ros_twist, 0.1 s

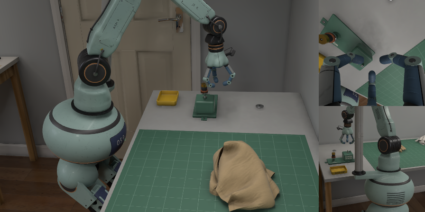R 390 244 917, 6 1 -100, 42 -91 2, 40, tips 0 -28 133, 24 14 133, -24 14 133. Base. Camera 669 -1220 1549, -31 84 -44, 95 32 -5

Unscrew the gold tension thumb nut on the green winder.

twist: {linear: {x: -0.126, y: 0.198, z: -0.013}, angular: {x: -0.01, y: 0.11, z: 0.00}}
gripper: {position: 0.040}
thumb: {thumb_x: 0.000, thumb_y: 0.000, thumb_z: 0.000}
index: {index_x: 0.000, index_y: 0.000, index_z: 0.000}
middle: {middle_x: 0.000, middle_y: 0.000, middle_z: 0.000}
cmd_vel: {linear: {x: 0.000, y: 0.000}, angular: {z: 0.00}}
